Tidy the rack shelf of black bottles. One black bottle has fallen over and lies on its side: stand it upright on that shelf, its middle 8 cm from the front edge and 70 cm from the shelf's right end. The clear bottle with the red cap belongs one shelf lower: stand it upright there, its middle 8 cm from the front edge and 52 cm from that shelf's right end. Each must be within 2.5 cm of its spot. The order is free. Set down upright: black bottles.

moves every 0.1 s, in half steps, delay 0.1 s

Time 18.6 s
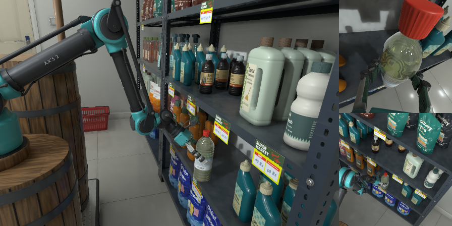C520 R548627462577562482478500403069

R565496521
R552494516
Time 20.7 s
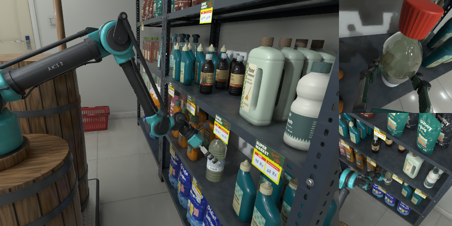C520 R562631466577562482478500402069

hold
R500498500
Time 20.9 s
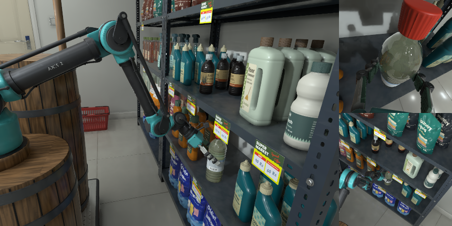C520 R562630466577562482478500402083

hold
hold
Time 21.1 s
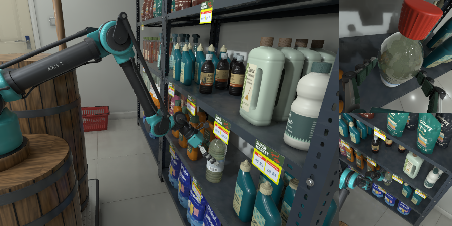C520 R562630466577562482478500402104

hold
R472490505
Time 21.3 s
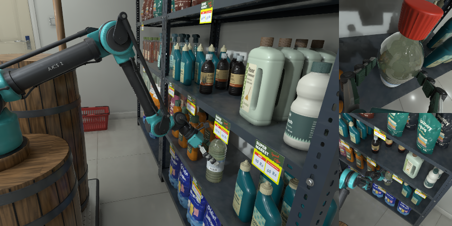C520 R562631466577562482478500402104

R445484511
R425480514
